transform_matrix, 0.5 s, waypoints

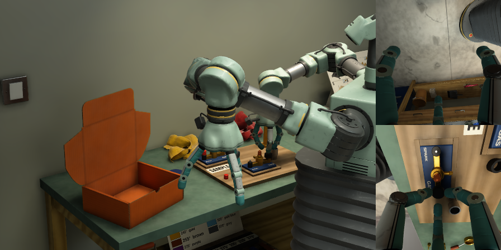R 449 -244 90, 0 0 -100, 55 -83 0, 28, tips 0 -21 145, 17 12 145, -22 12 146. L 184 581 335, 0 0 -100, 0 -100 0, 142, tips 0 82 147, 71 -41 147, -71 -41 147. Base. Camera -419 1669 913, 50 -80 -33, -85 -53 0
right matrix: 0.835 0.551 -0.001 0.449 0.551 -0.835 -0.003 -0.244 -0.002 0.002 -1.000 0.090; gripper: 0.028; thumb: 0.000 -0.021 0.145; index: 0.017 0.012 0.145; middle: -0.022 0.012 0.146
left matrix: 1.000 0.000 -0.003 0.184 0.000 -1.000 0.000 0.581 -0.003 0.000 -1.000 0.335; gripper: 0.142; thumb: 0.000 0.082 0.147; index: 0.071 -0.041 0.147; middle: -0.071 -0.041 0.147
base: 0.000 0.000 0.000

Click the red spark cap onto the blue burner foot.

right matrix: 0.700 0.714 0.002 0.486 0.714 -0.700 -0.002 -0.152 0.000 0.002 -1.000 0.123; gripper: 0.037; thumb: 0.000 -0.026 0.146; index: 0.023 0.013 0.146; middle: -0.023 0.013 0.147
left matrix: 1.000 0.000 -0.002 0.183 0.000 -1.000 -0.001 0.581 -0.002 0.001 -1.000 0.334
